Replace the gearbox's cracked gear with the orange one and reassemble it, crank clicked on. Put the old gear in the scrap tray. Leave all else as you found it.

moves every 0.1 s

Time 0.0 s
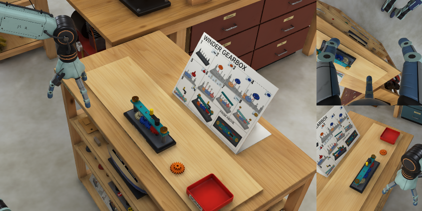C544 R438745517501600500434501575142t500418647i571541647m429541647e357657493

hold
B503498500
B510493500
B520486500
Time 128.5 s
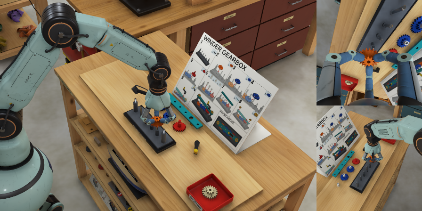C544 R509778518501600500583500556024t500479632i517509631m483510632e438669502

R469498554
R471498552
R475502544500501501500
R481506533
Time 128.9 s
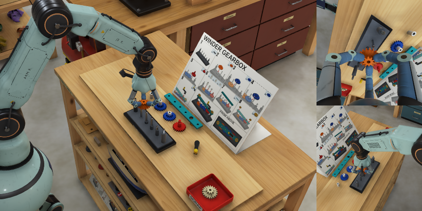C544 R498778538501600499583500555024t500479632i517509631m483510632e432666510

R490511518
R496514507
R499510501
hold
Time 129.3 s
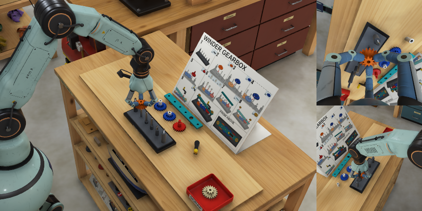C544 R495783543500600500584500555024t500479632i517509631m483510632e433668513

hold
hold
R500503499501497500500
R500506499501496500500
R501508500500497500500
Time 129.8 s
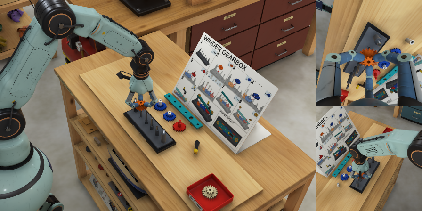C544 R495784542500600500582500558024t500479632i517509631m483510632e433668513

R501510500
R500514500
R500518500
R500519500
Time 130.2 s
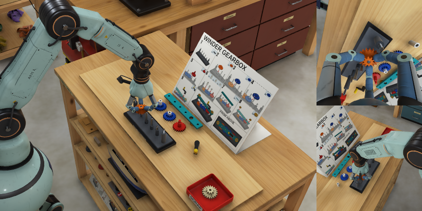C544 R496791543500600500581500559024t500479632i517509631m483510632e436671514

R500518500t500504498i496498499
R500515500
R500511500
R500509500
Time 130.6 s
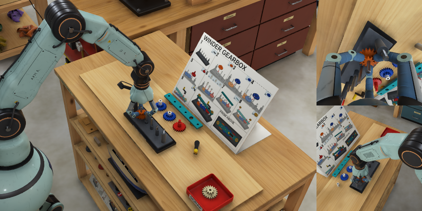C544 R496797543500600500581500559024t500479632i517510632m483510632e439674516

R500507500
R500504500
hold
hold
